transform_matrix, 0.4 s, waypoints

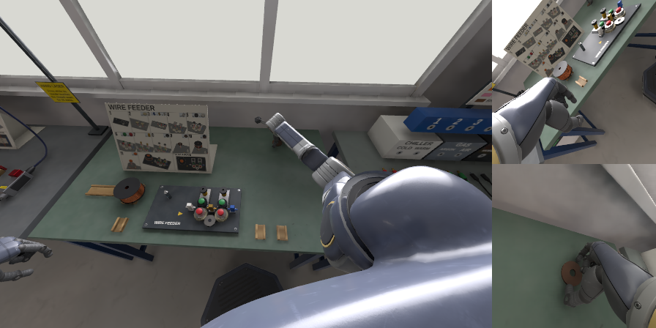R 611 -473 2, 1 0 -100, 52 -85 0, 35, tips 15 12 111, 15 81 113, 6 44 74, -10 40 66, -22 39 60. L 399 438 131, 1 -1 -100, -62 78 -2, 17, tips 15 -24 125, 16 -69 126, 7 -43 74, -10 -41 66, -22 -39 59. Base. Head -26 52. Camera 100 -32 635, 56 -27 -78, -44 -90 0
right matrix: 0.851 0.525 0.005 0.611 0.525 -0.851 -0.001 -0.473 0.004 0.003 -1.000 0.002; gripper: 0.035; thumb: 0.015 0.012 0.111; index: 0.015 0.081 0.113; middle: 0.006 0.044 0.074; ring: -0.010 0.040 0.066; little: -0.022 0.039 0.060
left matrix: -0.784 -0.621 0.008 0.399 -0.621 0.783 -0.014 0.438 0.002 -0.016 -1.000 0.131; gripper: 0.017; thumb: 0.015 -0.024 0.125; index: 0.016 -0.069 0.126; middle: 0.007 -0.043 0.074; ring: -0.010 -0.041 0.066; little: -0.022 -0.039 0.059
base: 0.000 0.000 0.000
head: -0.452 0.900

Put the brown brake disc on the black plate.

right matrix: 0.844 0.536 0.001 0.611 0.536 -0.844 0.001 -0.472 0.002 -0.001 -1.000 -0.001; gripper: 0.014; thumb: 0.016 0.022 0.108; index: 0.017 0.072 0.109; middle: 0.006 0.044 0.071; ring: -0.010 0.040 0.063; little: -0.021 0.039 0.058
left matrix: -0.784 -0.621 0.009 0.400 -0.621 0.784 -0.016 0.438 0.003 -0.018 -1.000 0.131; gripper: 0.016; thumb: 0.015 -0.025 0.125; index: 0.015 -0.069 0.126; middle: 0.007 -0.043 0.075; little: -0.021 -0.039 0.059
base: 0.000 0.000 -0.001
head: -0.450 0.900
